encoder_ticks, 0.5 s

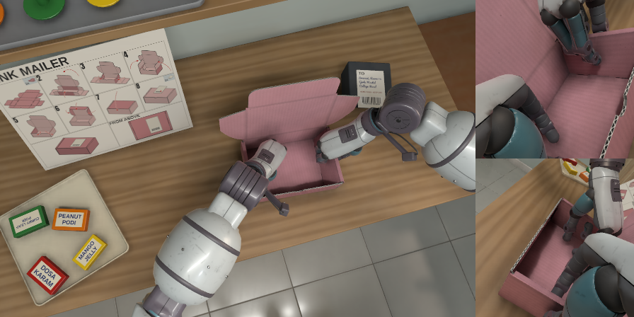R joints 103 37 -69 81 97 -74 -44, 813 -115 54, -1 -8 -100, 12 99 -8, 5, tips 22 42 152, 23 82 155, 9 55 86. L joints 101 37 -73 90 69 -57 8, 839 56 24, 1 0 -100, -72 69 -1, 11, tips 21 -36 153, 23 -80 155, 9 -54 93. Torso joints 384. Camera 619 224 1007, 26 -10 -96, -29 -96 2
3222,2467,1266,2968,3147,1202,1542,5,22,42,152,23,82,155,9,55,86,3200,2468,1214,3077,2838,1395,2137,11,21,-36,153,23,-80,155,9,-54,93,384

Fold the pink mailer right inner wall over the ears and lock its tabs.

3221,2462,1266,2960,3147,1202,1538,0,22,48,151,24,71,153,9,55,86,3193,2464,1209,3069,2833,1403,2132,13,20,-37,153,22,-86,156,8,-55,92,383
